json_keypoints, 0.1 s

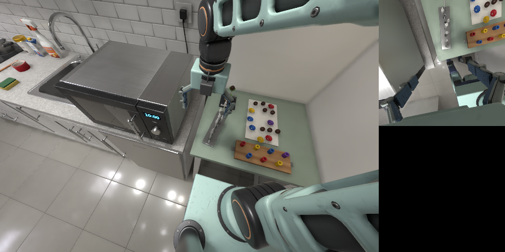R 298 190 334, 0 0 -100, 0 -100 0, 138. Camera -14 155 722, 51 15 -85, 29 -96 0
{"arm": {"points": [298.2, 190.3, 453.9, 298.2, 269.3, 333.9, 298.3, 111.3, 333.9]}}

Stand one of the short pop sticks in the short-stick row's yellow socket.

{"arm": {"points": [301.0, 188.0, 450.9, 301.0, 247.0, 330.9, 301.0, 129.0, 330.9]}}
